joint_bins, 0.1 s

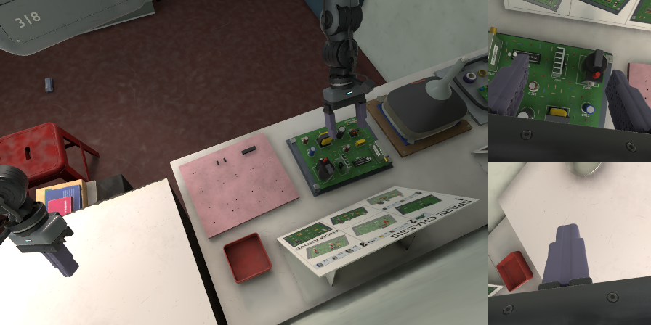R joints 11 72 -59 136 -11 -65 -48, 360 -272 275, 59 -5 -81, -55 -75 -36, 0. L joints 63 86 -120 103 5 -9 -100, 400 480 199, 61 -14 -78, -22 -97 0, 81. Torso joints 612. Base. Camera 644 -26 970, -37 24 -90, 56 83 0

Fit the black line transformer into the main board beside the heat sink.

128 128 128 128 128 128 128 1 129 138 131 129 123 136 125 245 128 128 128 128
